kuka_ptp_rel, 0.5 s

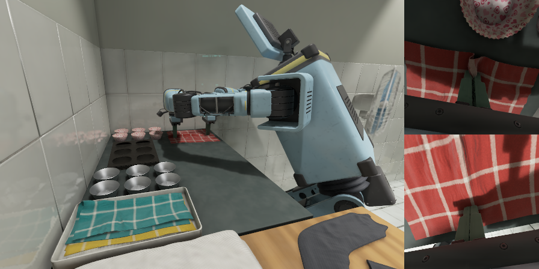R joints 118 6 -92 79 86 -86 18, 529 27 14, 1 0 -100, 82 -57 1, 0. L joints 116 25 -87 65 -96 87 -85, 644 188 13, 0 0 -100, 82 -58 0, 2. Torso joints 319. Base. Camera -128 909 357, 59 -75 -30, -78 -63 3

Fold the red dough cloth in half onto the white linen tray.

R: PTP_REL {A1 0.42, A2 -0.06, A3 0.40, A4 0.07, A5 0.36, A6 -0.60, A7 0.10}
R: GRIP(16.0)
L: PTP_REL {A1 0.00, A2 0.07, A3 0.02, A4 0.20, A5 0.00, A6 -0.01, A7 0.11}
L: GRIP(0.0)
